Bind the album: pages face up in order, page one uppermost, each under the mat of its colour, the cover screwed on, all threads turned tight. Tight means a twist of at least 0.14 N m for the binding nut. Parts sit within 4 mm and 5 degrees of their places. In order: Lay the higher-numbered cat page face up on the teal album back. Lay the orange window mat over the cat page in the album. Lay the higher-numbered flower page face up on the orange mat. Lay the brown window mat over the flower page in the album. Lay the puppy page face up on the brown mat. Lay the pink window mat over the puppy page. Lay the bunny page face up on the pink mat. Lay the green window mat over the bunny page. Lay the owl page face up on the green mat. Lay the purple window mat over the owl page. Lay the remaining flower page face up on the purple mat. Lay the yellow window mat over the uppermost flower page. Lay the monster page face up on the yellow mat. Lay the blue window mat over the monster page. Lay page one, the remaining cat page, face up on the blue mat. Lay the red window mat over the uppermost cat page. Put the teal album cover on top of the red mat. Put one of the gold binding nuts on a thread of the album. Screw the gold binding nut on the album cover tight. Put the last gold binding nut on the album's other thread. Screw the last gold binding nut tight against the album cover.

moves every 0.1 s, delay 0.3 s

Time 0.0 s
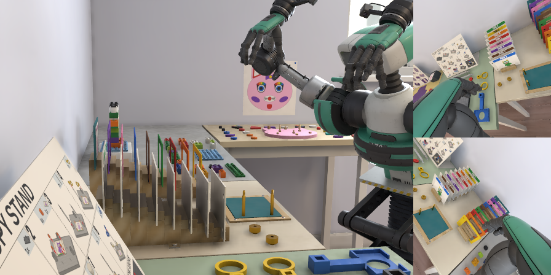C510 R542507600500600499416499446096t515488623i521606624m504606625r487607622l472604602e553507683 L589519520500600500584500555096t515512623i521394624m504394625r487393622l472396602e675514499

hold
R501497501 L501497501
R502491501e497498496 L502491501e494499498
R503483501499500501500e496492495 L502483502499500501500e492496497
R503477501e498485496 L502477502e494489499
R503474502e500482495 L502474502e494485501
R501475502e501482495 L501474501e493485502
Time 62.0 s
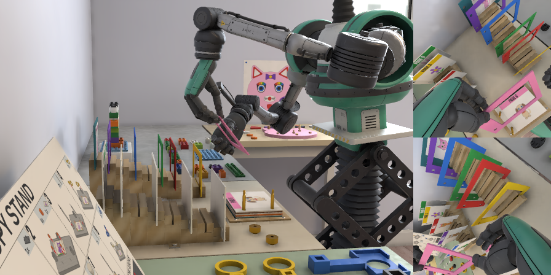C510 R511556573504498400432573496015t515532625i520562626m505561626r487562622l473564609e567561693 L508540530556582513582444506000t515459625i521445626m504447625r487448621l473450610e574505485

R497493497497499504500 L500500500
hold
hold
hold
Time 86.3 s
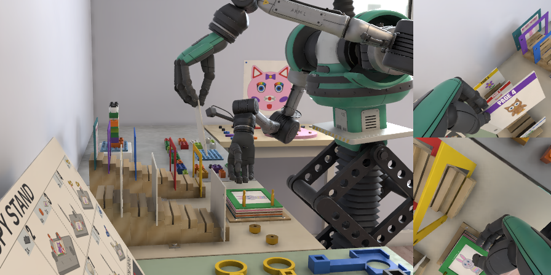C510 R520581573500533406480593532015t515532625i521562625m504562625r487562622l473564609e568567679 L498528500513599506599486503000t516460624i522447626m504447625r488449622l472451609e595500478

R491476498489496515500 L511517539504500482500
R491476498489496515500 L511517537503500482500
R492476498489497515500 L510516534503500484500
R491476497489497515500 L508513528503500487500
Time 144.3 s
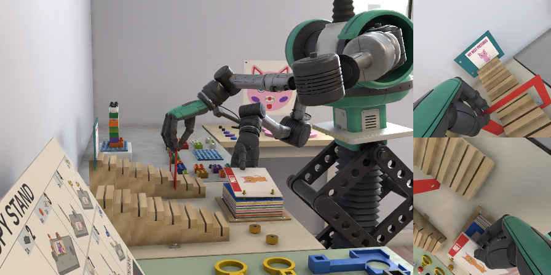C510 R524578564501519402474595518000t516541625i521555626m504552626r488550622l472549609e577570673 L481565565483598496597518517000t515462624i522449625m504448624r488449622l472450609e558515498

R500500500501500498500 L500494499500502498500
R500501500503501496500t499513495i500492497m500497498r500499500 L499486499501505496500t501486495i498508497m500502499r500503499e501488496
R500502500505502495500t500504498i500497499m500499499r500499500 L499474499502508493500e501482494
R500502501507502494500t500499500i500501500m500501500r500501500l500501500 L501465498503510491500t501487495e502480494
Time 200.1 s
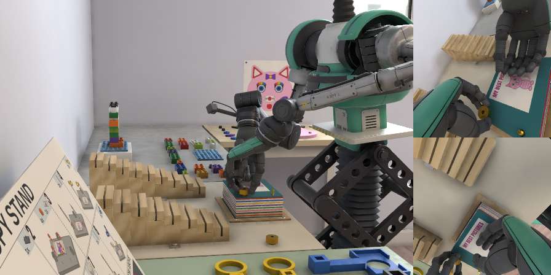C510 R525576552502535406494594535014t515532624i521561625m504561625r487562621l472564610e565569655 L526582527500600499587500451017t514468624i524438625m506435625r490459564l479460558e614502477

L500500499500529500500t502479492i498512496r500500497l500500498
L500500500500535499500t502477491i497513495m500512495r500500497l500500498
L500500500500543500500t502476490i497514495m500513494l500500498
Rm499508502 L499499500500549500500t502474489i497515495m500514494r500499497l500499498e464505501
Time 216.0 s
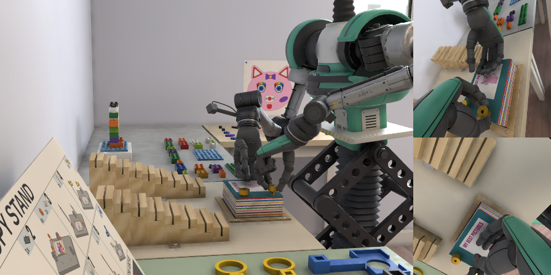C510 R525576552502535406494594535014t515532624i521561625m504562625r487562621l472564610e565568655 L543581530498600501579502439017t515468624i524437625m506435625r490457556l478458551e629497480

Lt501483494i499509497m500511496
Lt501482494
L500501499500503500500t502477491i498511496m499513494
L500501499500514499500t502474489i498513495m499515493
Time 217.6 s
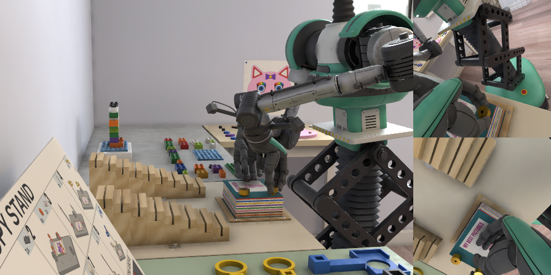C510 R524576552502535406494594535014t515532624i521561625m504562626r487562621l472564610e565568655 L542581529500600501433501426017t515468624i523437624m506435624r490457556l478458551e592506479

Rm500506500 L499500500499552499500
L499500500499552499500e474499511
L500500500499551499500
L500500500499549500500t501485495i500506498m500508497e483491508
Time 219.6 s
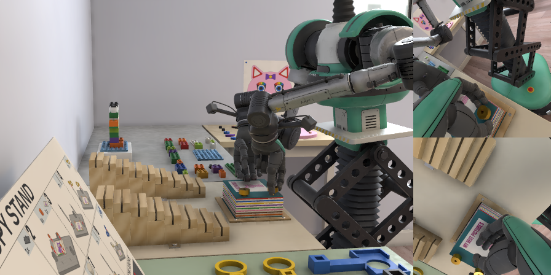C510 R524576552502535406494594535014t515532624i521561625m504561625r487562621l472564610e565568655 L543582529499600499487499401030t515475624i524431625m506431625r490459562l478460557e607503477

L499499500501453501500t500493500i500507500m500508500
Rm500507501 L499499501501460501500t500490500i500510500m500505500r500500502
L500500501501465501500t500495501i500502500m500500499
L499500500501477501500t501498499i499501499m500503498r500499500
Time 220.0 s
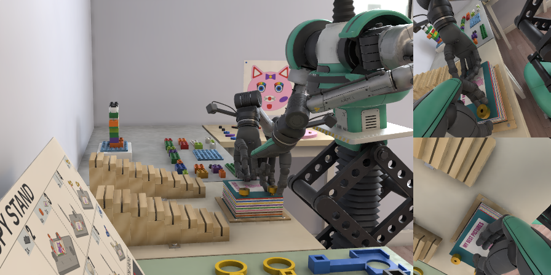C510 R525576552502535406494594535014t515532624i521561625m504562626r487562621l472564610e565569655 L543582529500600499557499418026t515474624i524433625m506433626r490460565l479461559e624500479

Lt503487495i498506497m500509496r500500497l500499498
Lt504476490i498513496m499514495l501500497
Rm500506501 Lt503474490i498513496r500500497l501500497
L500499500500502500500t502474489i498514495m499514495r500500497l501500498
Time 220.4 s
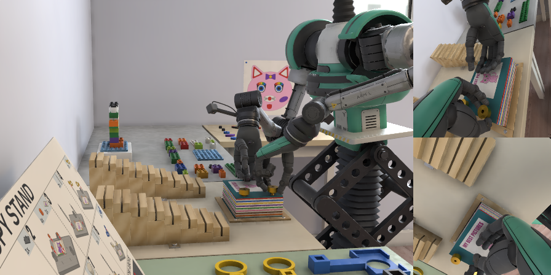C510 R525576552502535406494594535014t515532624i521561625m504562626r487562621l472564610e565569655 L543582530499600500581500441019t515469624i524436625m506435625r490459565l479461559e629498480

L500499499499513500500t502473489i498514495m500514495r500500497l500500498
L499500499499526499500i498515495m500515494r500500497l500500498
L499499499500534499500r500500497l500500498
Rm499506500 L499499499500542500500
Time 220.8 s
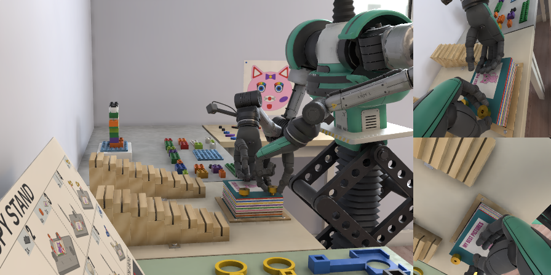C510 R525576552502535406494594535014t515532624i521561625m504562626r487562621l472564610e565569655 L543582530499600499576500435016t516468623i524437625m505436625r490460561l479461555e628498480

L499499499500549500500r500499498l500499498
L499499499500552500500
L499499499499552500500
Rm500508502 L499499499499552500500t501473488i498514495m500514494r499499498l500499499e451507501
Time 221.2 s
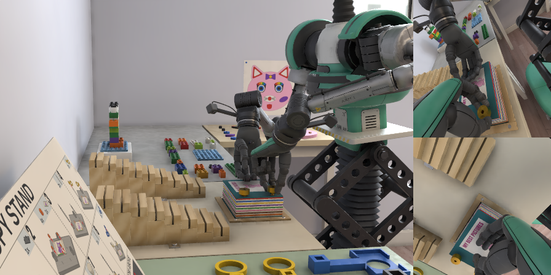C510 R524576552501535406494594535014t515532624i521561625m504561624r487562621l472564610e565569655 L543582529499600499526499404016t516468623i524438625m506437625r491460558l479460553e617501477

L499499499499552499500
Rm500508502 L499499499499552499500
L499499499499552499500t502473489i497513496r500498499l500499499
Rm499508502 L499499499498552500500e460502511
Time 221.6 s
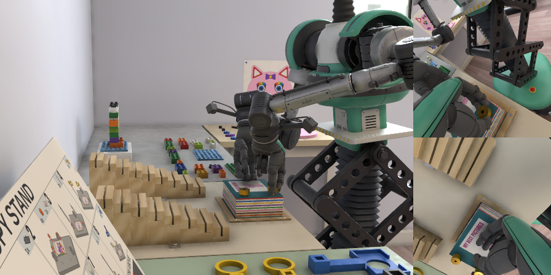C510 R524576552502535406494594535014t515532624i521561625m504561625r487562621l472564610e565568655 L542582529499600500451499413016t515468623i524438625m506436625r490458556l478459551e597504477

L500499500498552500500
L500499500499552500500
L499499500499552499500e473498512
Rm500507501 L500499500499552499500
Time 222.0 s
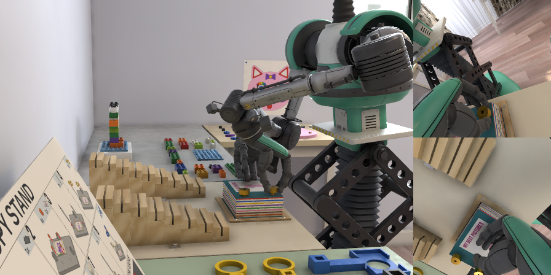C510 R524576552502535406494594535014t515532624i521561625m504562626r487562621l472564610e565569655 L542582529499600500404499472016t515469623i523438625m506437625r490457556l478458551e580506482

L500499500499549500500t502477492i499510497m500511496
L500499500499529500500t500491498i500504499m500504499
L500499500499505500500t500500499i500499500m500499500
L501499499500479500500t500501500i499498500m500499500
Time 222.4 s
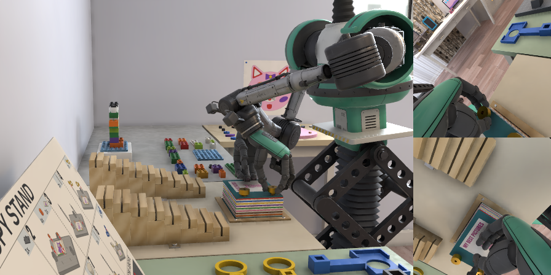C510 R524576552502535406494594535014t515532624i521561625m504562626r487562621l472564610e565569655 L542582530499600500412499547016t515469624i523439625m506437625r490457556l478458551e571506486

L501500499501459500500i499498500m500498500
L500500499501450500500t500501500i500497500m500498500e518500491
Rm500507500 L500500499501448501500t501504500i500495500m500495500r500501501l500500501
L500500500501448501500t501505500i500495500m500495500r500502504l500502504
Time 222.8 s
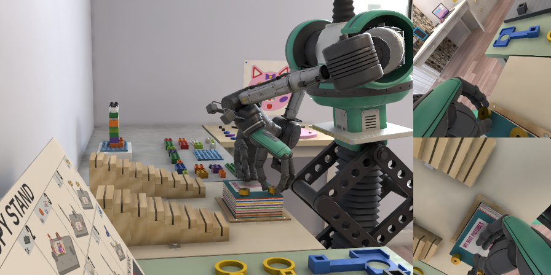C510 R524576552502535406494594535014t515532624i521561625m504562626r487562621l472564610e565569655 L542581530499600499403500526021t514472624i523437625m506435625r490457556l478458551e573507485

L501501500501448500500t501504500i500496500m500497500l501503504
L500500500501449500500t500501500r500502506l501501503
L500500500501449501500i501499500r500500504l501502503
Rm500509502 L500500500501448501500r500500504l501502503
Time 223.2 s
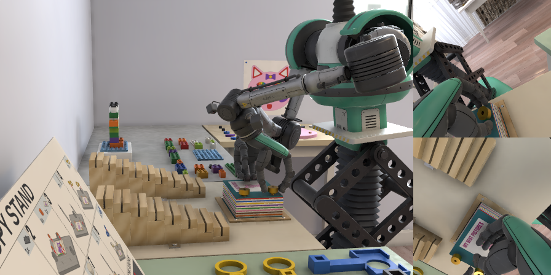C510 R525576552502535406494594535014t515532624i521561625m504561624r487562621l472564610e565568655 L542582529499600499412499452031t515476624i523431625m506430625r490459559l478460554e584506481

L501500500502448501500r500500502l501501503
L501500500502448501500r500500502
Rm500509502 L500500501501448501500r500500502
L500500501501448500500l500500501
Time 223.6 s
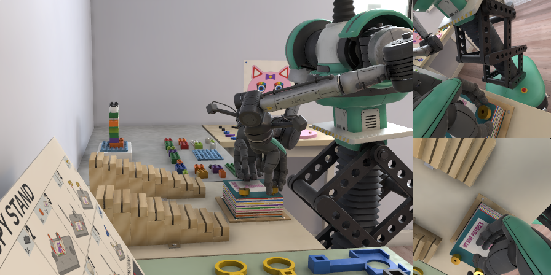C510 R525576552502535406494594535014t515532624i521561625m504561625r487562621l472564610e565568655 L543582529500600499470499405031t515476624i524431625m506430625r490459564l479462557e602504477

Rm499508502 L500500501501449501500t500498500i500502500m500503500l500499501e542491505
L500500501500455501500t500493500i500508500m500508500
L499500501500461501500t500496500i500503500m500503500
L499499500501466501500t501491498i499504499m500504498r500500499l500500499e519496505
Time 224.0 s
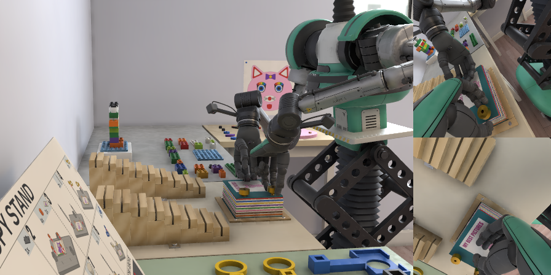C510 R525576552502535406494594535014t515532624i521561625m504562625r487562621l472564610e565569655 L543582529500600499544499410031t515476624i524431625m506430625r490459566l479461559e621500478

L500499500501479501500t502482494i498508497m500508496r500500497l500500497
L500499500501492501500t503474489i498513495m499512494
Lt503476490r500500497l501499497
L499500501t503475490i498514495m499514495r500500497
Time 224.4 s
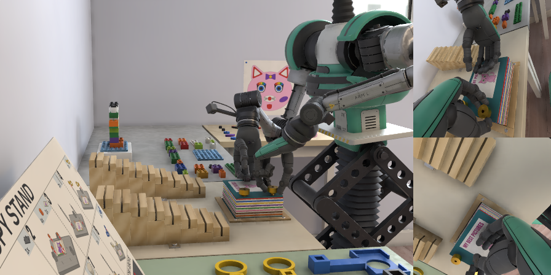C510 R524576552502535406494594535015t515532624i521561625m504563626r487562621l472564610e565568655 L543581529499600499580500440019t515469623i524435625m506435625r490459565l479461558e629498480

Lt502478492i498513496m500512496l501499498
Rm500506501 Lt501482494i499510497m501509497r500500497l500500498
L499500500500502499500t501483494i499508498m501508497l500500498
L500500500499513499500r500499497l500500498
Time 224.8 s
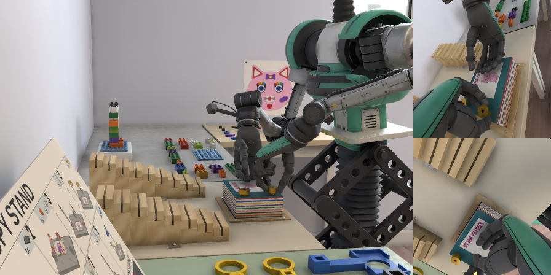C510 R524576552502535406494594535015t515532624i521561625m504563626r487562621l472564610e565568655 L543581530499600500581501441017t516468623i524437624m505436624r490459561l479460555e629498480

Rm500506500 L500500500499526500500l500499498
L500500500500534500500
L500500500500542499500r499499498
L500500500500549499500
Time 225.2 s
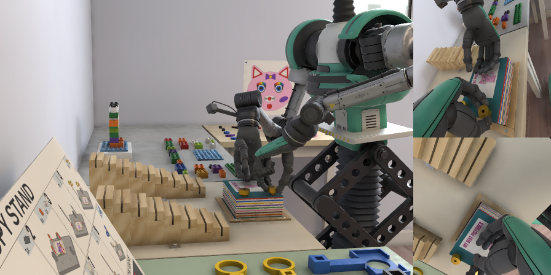C510 R525576552502535406494594535014t515532624i521561625m504562625r487562621l472564610e565568655 L543581529499600499568500427018t515468623i524436625m506436624r490459558l479459552e627498479

L499500500500552500500
L499500500500552500500
Rm499508502 L500499499499552500500t502480493i498510497m499510496r500499499l500499500
L500500499499552500500t502477491i498511496m499512495e453507504
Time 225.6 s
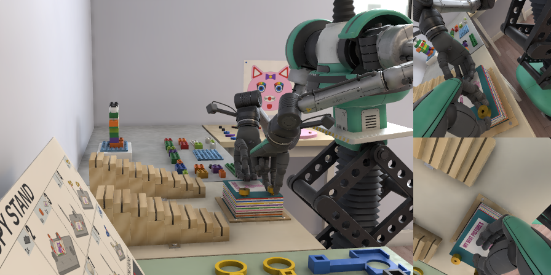C510 R524576552502535406494594535014t515532624i521561625m504561624r487562621l472564610e565568655 L542582529499600499507499400017t515468623i524437625m506436624r490458556l478459551e612502477

L500500500499553499500t502478492i498511497m499511496
L500499499498553499500t502477491m500511496
L500499499498552500500t503474489i499512496m500512495
Rm500508502 L500500500499552500500e465501512
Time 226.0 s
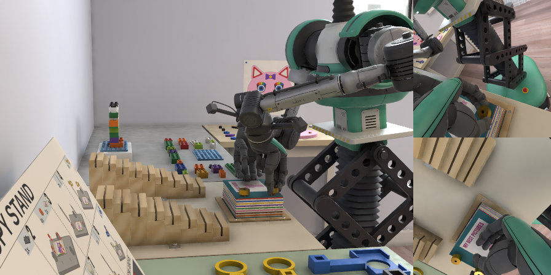C510 R524576552502535406494594535014t515532624i521561625m504562625r487562621l472564610e565569655 L542582529499600500435499424017t515468623i523437625m506436624r490457556l478458551e592505478

L500500500499552499500t503472489i498513496m500514495
L500500499498552499500
Rm500507501 L500500499498552500500e479498510
L500500499499549500500t503476492i499510497m500511496
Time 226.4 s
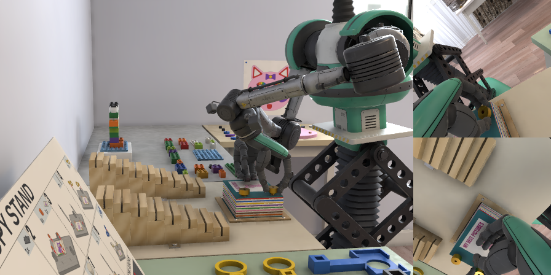C510 R524576552502535406494594535014t515532624i521561625m504562626r487562621l472564610e565568655 L542582530499600500400499492017t515469623i524438625m506436624r490457556l478458551e577507483

Rm500506501 L500500499499529500500t501491498i500504499m500504499
Rm500506501 L500500499499505500500t501500500i500499500m500499500
L500500498500479500500t500500499i500498500m500499500
Rm500506500 L500501499501458501500t501501500i500497500m500498500
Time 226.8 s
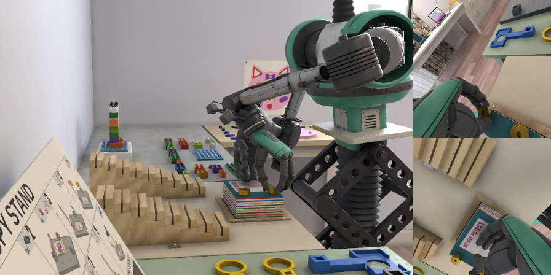C510 R525576552502535406494594535014t515532624i521561625m504562626r487562621l472564610e565568655 L542582530499600500415500553017t514470624i524439625m506437625r490457556l478458551e571506487

L500501499501449501500t500501500i500497500m500498500e519500490
L500500499501447500500t501504500i500495500m500495500r500501501l500500501
L500500499501447500500t501505500r500502504l501502503
L500500500501447501500t501504500i500496500m500498500l501503504
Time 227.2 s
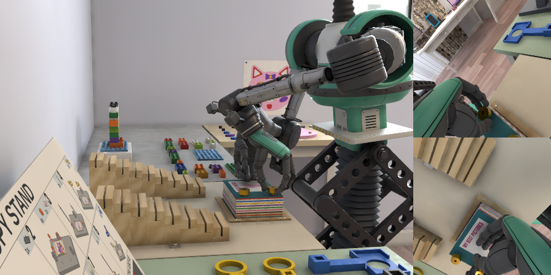C510 R525576552502535406494594535014t515532624i521561625m504561625r487562621l472564610e565569655 L542582529499600499400499508023t514472624i524435625m506434625r490457556l478458551e575507484

L500500500501448501500t500501500r500501506l500501504
Rm499508502 L501500500502448501500r500501505l500500503e542492489
L501500500502447501500r500501504l500500503
L500499500501447500500r500500502
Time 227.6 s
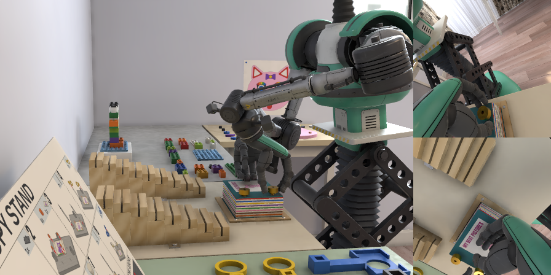C510 R525576552502535406494594535014t515532624i521561625m504561625r487562621l472564610e565569655 L542582529499600499423499437031t515477624i524431625m506430625r490459560l478460555e588507479

L500499500501447500500r500500502l500500502
L499500500501447501500
L500500500501448501500l501500501
L500500500501449501500t500499500i500501500m500502500l501501501
